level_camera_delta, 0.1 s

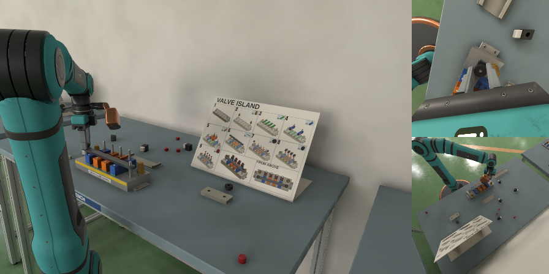R -439 379 1029, 0 100 0, -8 0 100, 27. Camera 469, 1 31 95, 100 -4 0

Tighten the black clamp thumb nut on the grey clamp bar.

R500500500500487500488
